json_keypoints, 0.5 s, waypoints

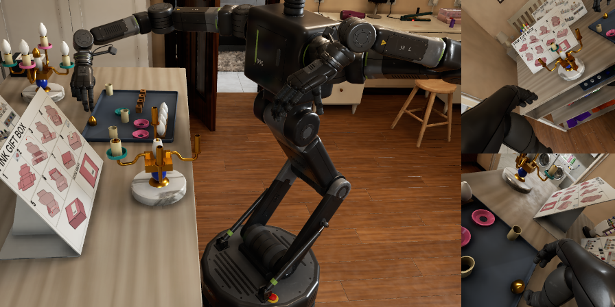R 544 -393 952, 0 0 -100, 40 92 0, 48, tips 15 15 125, 23 78 126, 6 78 125, -10 41 66, -22 40 59. L 238 345 1182, 0 -1 -100, -94 33 -1, 96, tips 15 12 123, 21 -106 124, 4 -106 125, -13 -107 122, -28 -104 102. Base. Camera 923 1063 1652, -48 -70 -52, -84 54 5
{"right": {"points": [543.8, -392.4, 1071.6, 530.6, -424.0, 951.7, 557.7, -361.5, 951.6], "thumb": [14.7, 15.3, 124.5], "index": [23.2, 78.2, 125.9], "middle": [6.4, 78.5, 125.2], "ring": [-9.8, 40.5, 65.8], "little": [-21.8, 39.6, 59.1]}, "left": {"points": [237.8, 345.8, 1301.6, 183.6, 364.5, 1181.3, 292.9, 325.7, 1181.9], "thumb": [15.0, 12.0, 123.1], "index": [21.1, -105.6, 124.2], "middle": [4.0, -106.2, 125.3], "ring": [-12.6, -106.9, 121.5], "little": [-28.2, -104.4, 102.2]}, "base": [0.0, 0.0, 0.000]}

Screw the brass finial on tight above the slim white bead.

{"right": {"points": [541.6, -398.5, 1070.3, 528.5, -429.5, 950.2, 555.7, -367.2, 950.4], "thumb": [15.2, 16.2, 124.5], "middle": [6.3, 77.7, 125.1], "ring": [-9.8, 40.5, 65.9], "little": [-21.6, 39.6, 59.2]}, "left": {"points": [235.4, 339.5, 1303.6, 181.4, 358.8, 1183.3, 290.7, 320.0, 1183.9]}, "base": [-0.3, -0.5, 0.000]}
